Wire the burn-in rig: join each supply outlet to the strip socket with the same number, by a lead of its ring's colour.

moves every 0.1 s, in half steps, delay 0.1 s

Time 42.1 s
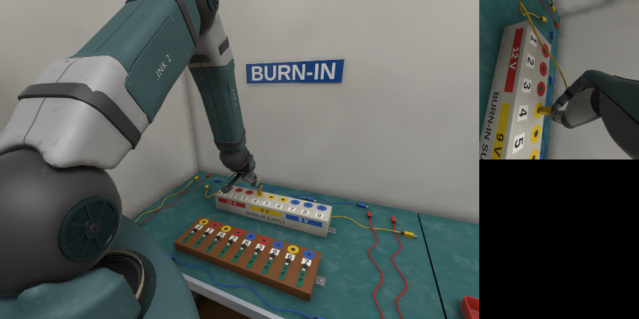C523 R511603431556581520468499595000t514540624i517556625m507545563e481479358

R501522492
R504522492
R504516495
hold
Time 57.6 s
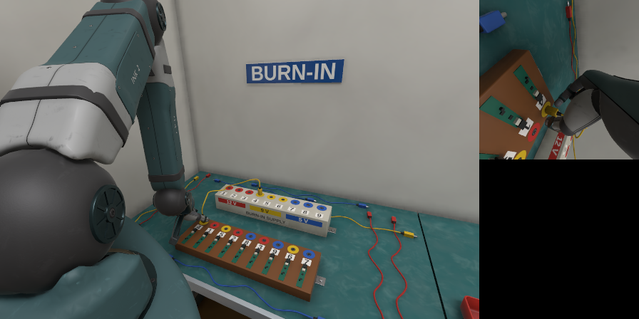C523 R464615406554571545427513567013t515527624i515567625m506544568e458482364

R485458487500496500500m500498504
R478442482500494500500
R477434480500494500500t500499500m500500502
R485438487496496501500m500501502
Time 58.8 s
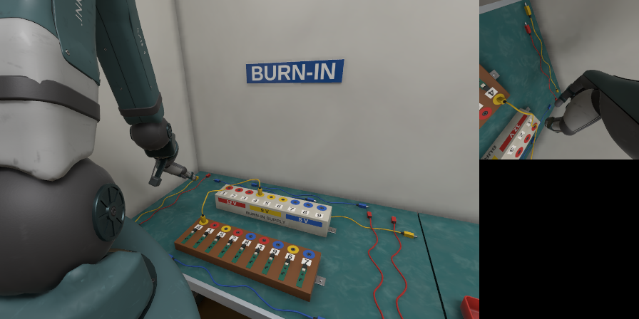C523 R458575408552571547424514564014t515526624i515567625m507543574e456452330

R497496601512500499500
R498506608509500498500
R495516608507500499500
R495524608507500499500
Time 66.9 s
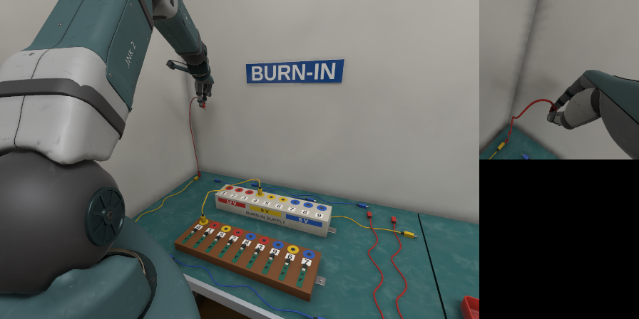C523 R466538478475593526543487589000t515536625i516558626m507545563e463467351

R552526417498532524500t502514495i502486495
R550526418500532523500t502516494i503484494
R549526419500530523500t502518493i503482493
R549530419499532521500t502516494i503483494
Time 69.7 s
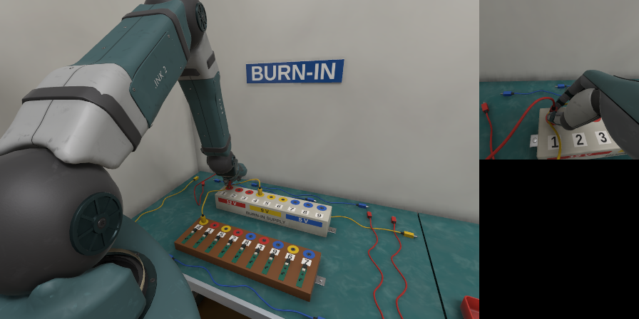C523 R485605445462581545579504561000t516536624i516558626m507546562e475484364

Rt502516495i503484494m500499501
Rt501518494i503482493
R499504498t502520493i504479492
Rt503525489i505474488
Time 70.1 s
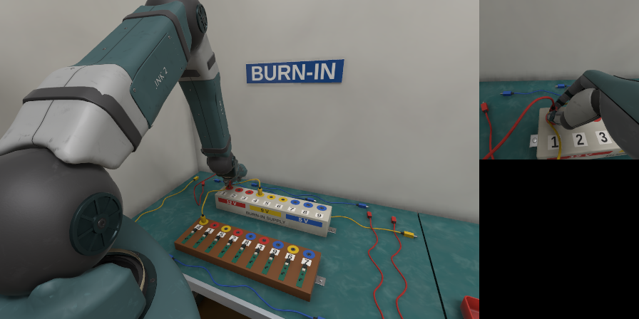C523 R485606444462581545579504561000t516537624i519558626m507545563e475485364

R500506500t503530485i503468483
R500510500t504531485i501467482
R499514498
R499516498
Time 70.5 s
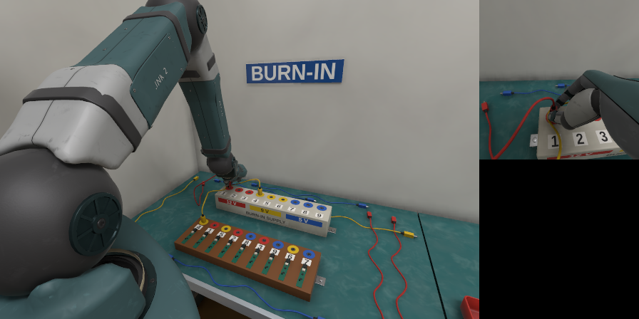C523 R485606444462581545579503561000t515538624i517558626m507545563e475485364

R499520498
R500522497
R499516498
hold
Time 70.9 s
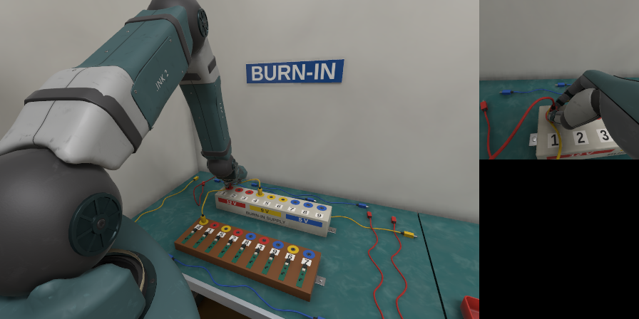C523 R485607444462580546579503561000t516538624i517558626m507545563e476486365

hold
R499506498
R499498498t503524490i504475489
R499498498t501508497i501491497
Rt500499500i500501500
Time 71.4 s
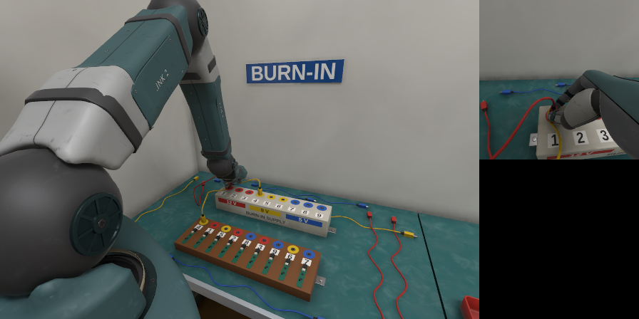C523 R485607444462581545579504561000t515538624i516558626m507545563e475486364

Rt501497500i501503500
Rt501495500i500504499
Rt500489500i499508499m500500502
Rt500492500i499507499m500499507
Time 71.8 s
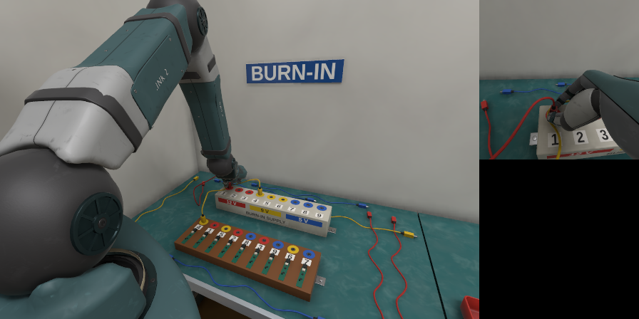C523 R485607444462581545579504561005t516533624i516563626m507545563e475486364

Ri499503499m499500507
R502496499m499500506
R505476494i500499500m500500502
R512454486500502500500t500498500i500501500m500500502
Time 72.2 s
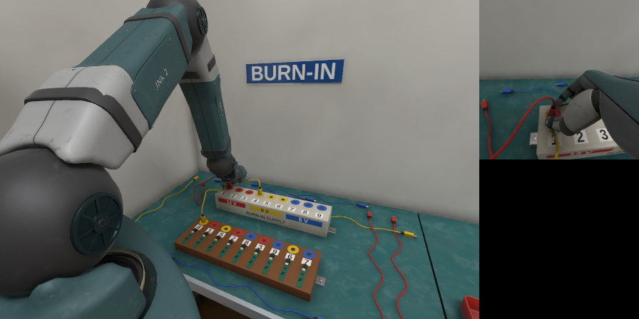C523 R485606444462581545579504561014t515527624i515568625m506544571e475484363

R515436481500504500500m500500502
R515426481501504502500i500501500m500500502
R510412487504506502500m500500502
R502402496508506504500
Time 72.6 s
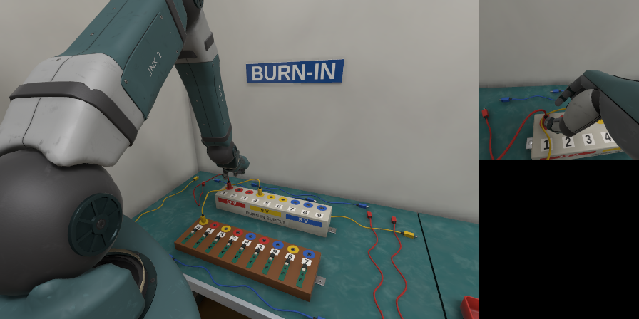C523 R488592440463580547581504558016t515525624i516569625m506544573e475472354

R483416521512504506500
R465444550515500506500
R452490572515496506500
R444526581512494506500
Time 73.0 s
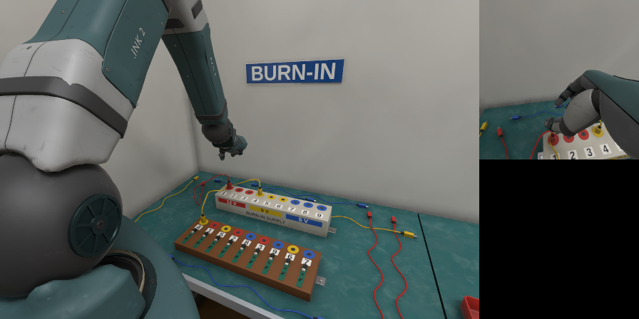C523 R484577447460574554582502557016t515525624i516569625m506544574e471469352

R439544585511492507500
R439546585512494506500
R441550584513494507500
R444554581512496509500
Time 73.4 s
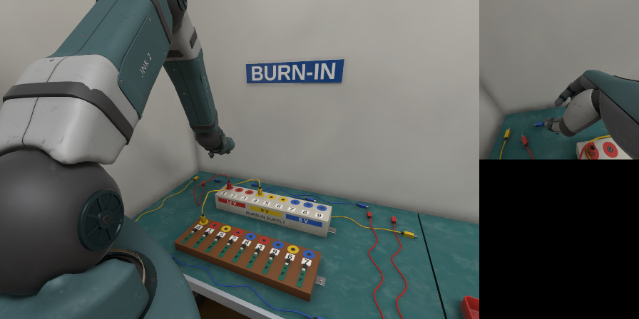C523 R471585465454568558579501562016t515525624i516569625m506544574e467483364

R455572566512498509500
R469592545513500507500
R483608521513502507500
R496610505511504507500
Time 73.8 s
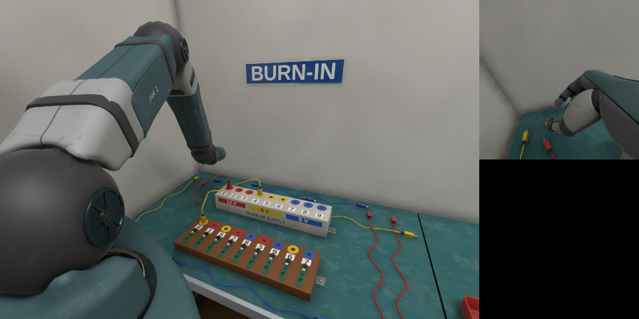C523 R463601478449560562578500563016t515525624i516569625m506544574e464504374

R503590498506504505500
R503564498
R503532498
hold
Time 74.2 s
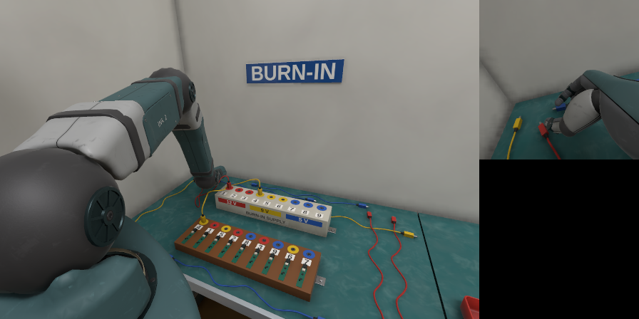C523 R462618478449556565579500562016t515525624i516569625m506544574e464517377

R502500499
hold
R498502501500500500500t500498500i500501500
R485508507500498500500
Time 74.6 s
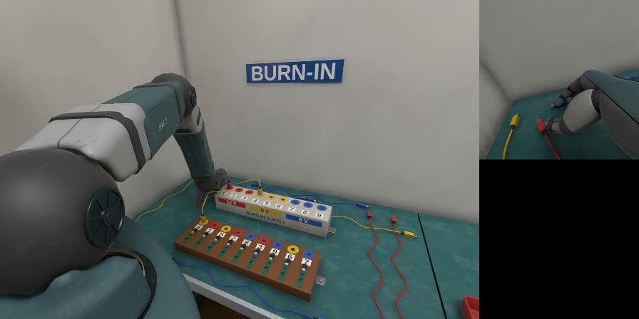C523 R463618478449556565579500562016t515525624i516569625m506544574e464517377

R469514512500494500500
R464520513500494500500
R469522512500496500500
R482524506
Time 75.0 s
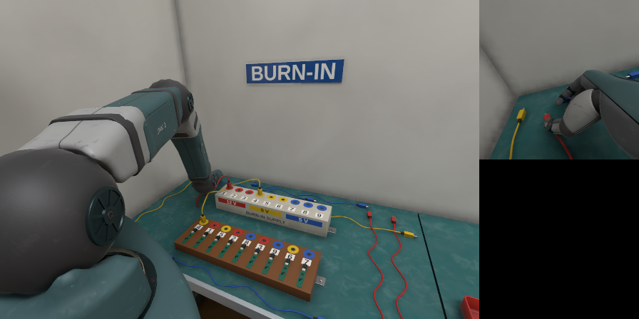C523 R457621480447556563577500564018t515524624i516570625m506544574e461522378

R494522502
R499514498500500500500
R500504500
R500504500t499502500i500498500
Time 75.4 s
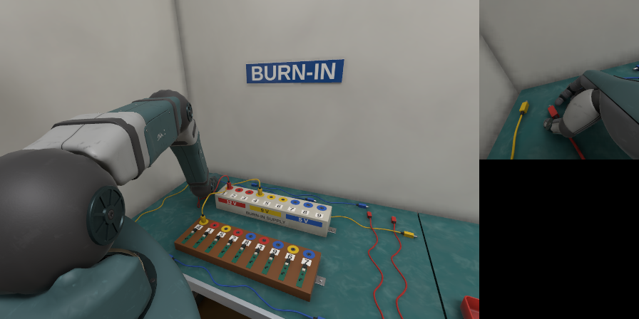C523 R455625480446556563576500565018t516524624i516570625m506544574e461525378

Rt499507499i500494499m500500498
Rt500512498i501489498m500500497
Rt500512497i501489497m500500497
R500502500499500498500t500510498i501491498m500500497
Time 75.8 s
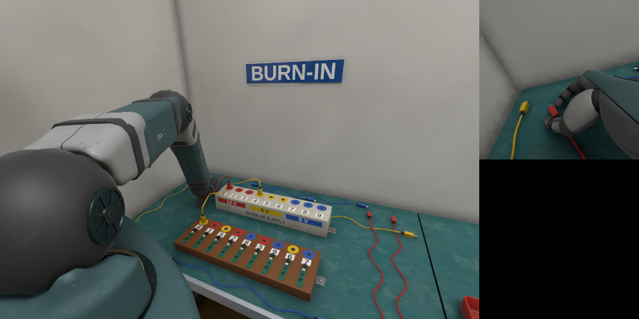C523 R455625480446556563576500565008t517531623i516563624m506544571e461525378

R500496500496498495500t499505499i500496499m500500497
R500488500491494489500t498500501i499501501m500500497
R500480503485490484500t499499501m500500497
R498474504481488479500i500499500m500500497
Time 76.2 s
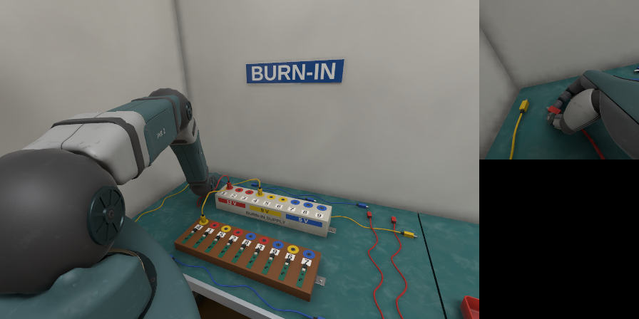C523 R455624480448561559574499567004t516534623i516561624m506544568e461522378

R498474504480486478500t500502500
R498474504480484478500
R499474506480484480500
R498476504481484482500i500498500
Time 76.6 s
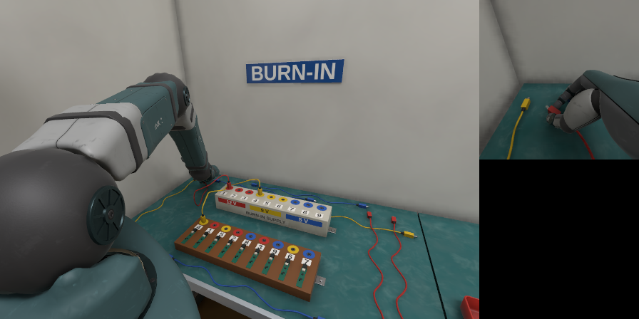C523 R455619481453577544566498575004t516534623i516560624m506544565e461514377

R498482501485488487500
R500486503490490490500
Rt500503500i500497500
hold
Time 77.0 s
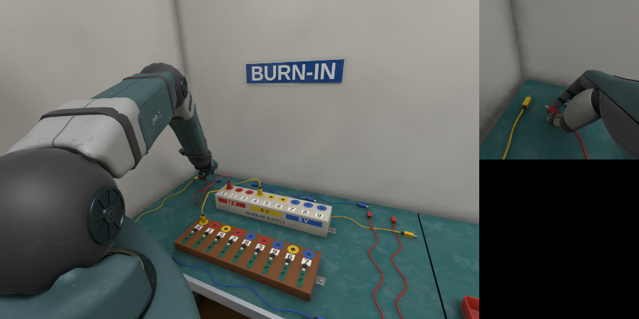C523 R455616481458585532560500580003t516534624i516560624m506544565e461512376

Rt500503499
Rt500504499i500496499
R498500497
R488500479500498500500
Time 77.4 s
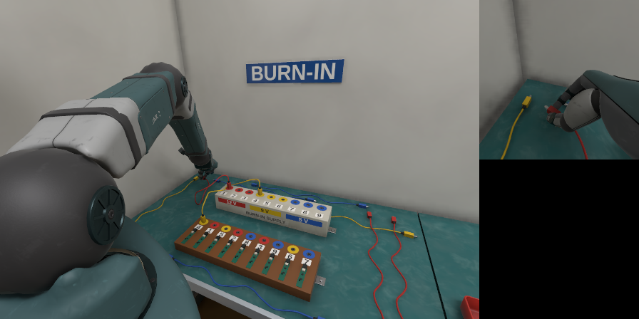C523 R455616481458585532560500580002t515535624i516560625m506544565e461512376

R477498454500496500500
R463496430500494500500i501496499
R454496412500492500500
R451498404497492500500t501504499i501495499
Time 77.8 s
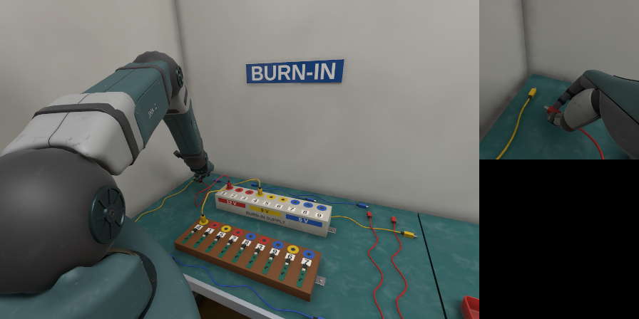C523 R449616470457585531557499582002t515535624i516559625m506544565e458502374

R447498402497490500500t501505499i501494498m500501499
R447498402500490500500t501507498i501493497
R447498402500490500500t502508498i501492497m500501498
R447498402497488500500t502509497i501491497
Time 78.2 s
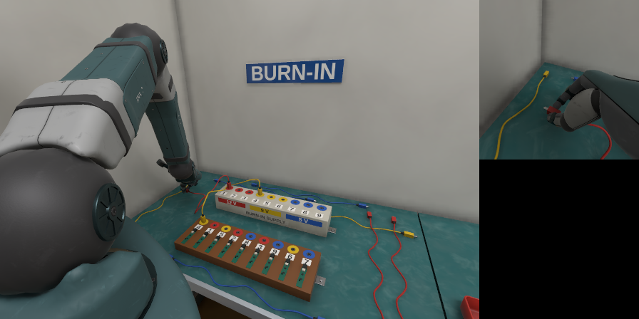C523 R439615449455585528552499586001t515535624i516558624m507545564e453492370

R444498402497488500500t502511497i501490497
R445498403500486500500
R446498405500486500500
R452504416498488501500
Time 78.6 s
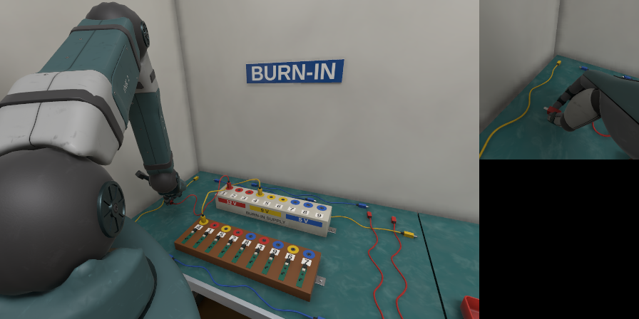C523 R429615428453585523544499590001t515536624i516558625m507545563e446486366

R460512429498490501500
R472526454500492500500
R482536473500494500500t502506498i501493498
R490540487t502503499i501496499
